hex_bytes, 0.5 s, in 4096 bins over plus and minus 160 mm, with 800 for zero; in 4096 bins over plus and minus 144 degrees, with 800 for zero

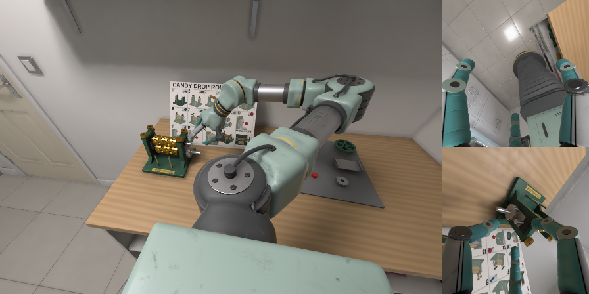R -86 422 527, -56 82 10, -81 -57 15, 64, tips 0 -40 146, 34 20 147, -35 20 147. L -425 151 -21, 0 100 0, 18 0 98, 142, tips 0 82 147, 71 -41 147, -71 -41 147. Base. Head -80 42. Camera 583, 0 67 74, 100 0 0

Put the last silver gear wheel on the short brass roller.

8048857148008008009238008157FE80980480880D7FF806800800800800800800000800800800800800800800800800800800800800800
